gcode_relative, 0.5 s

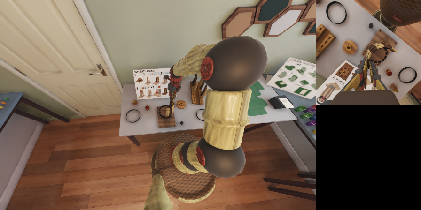R 473 -64 232, 1 0 -100, -48 88 -1, 6. Base. Camera 39 173 945, 48 -13 -87, -26 -97 0

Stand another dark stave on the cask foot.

G91 G1 X-8.6 Y3.5 Z-24.2 A0.3 B0.3 C0.0 S0.0
